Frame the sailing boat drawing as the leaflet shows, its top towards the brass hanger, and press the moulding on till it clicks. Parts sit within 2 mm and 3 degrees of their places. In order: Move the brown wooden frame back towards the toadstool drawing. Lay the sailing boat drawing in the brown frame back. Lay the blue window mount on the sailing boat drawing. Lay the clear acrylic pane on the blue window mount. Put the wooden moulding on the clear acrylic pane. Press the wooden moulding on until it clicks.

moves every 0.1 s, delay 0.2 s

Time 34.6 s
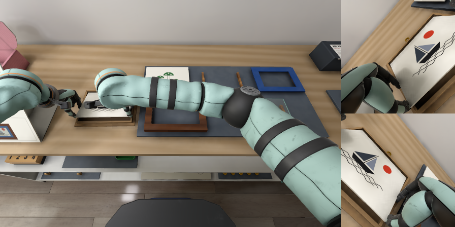C560 R464616320500598481498519598017t511519604i512560604m505537561e539572294 L417616319500598481503481402016t511480604i512439605m506464561e372571245 E500546

R502498499502507500500 L500498499502494500500
R502498499504506501500i500500501 L500498498504494500500
R501499499507504501500 L501499498507496500500t502501500m500500501
R501500498510503500500 L501500498510497500500
R501500497512502500500t502500501m500500502 L501500497512498500500t503501500
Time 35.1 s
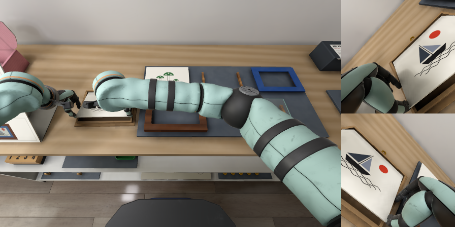C560 R464616321498599486507514599017t511519604i513560605m505537561e539572294 L417616319502599486512485402016t511480604i513440605m506464561e372571244 E500546

R501500497511502500500 L501500497512498500500
R502500498507501500500t503500501m500500501 L500500498t504501501
R503499500t503498500i500502500 L499499500t504503501i500499501
R505499501t504498500 L498499501t504503501
R506498501 L497497501i500499500
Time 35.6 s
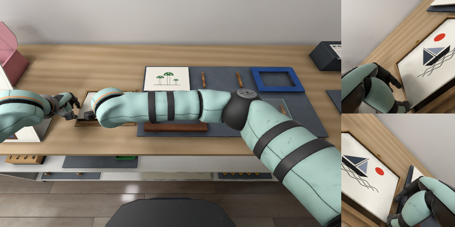C560 R465617321497600502510498599017t511519605i513560605m505536562e539573294 L416617319502600502515501401017t512482604i513440605m506464562e371575238 E500546

R505493500 L497493499t503501500
R504488499501500501500t500499500 L498488498502500500500t500500499
R502488498504499504500t499500500 L499487498505501498500t498499499
R501490498508497506500t498500500 L499490499508503495500e498502485
R502490500511495508500 L499490500511505492500e498506478
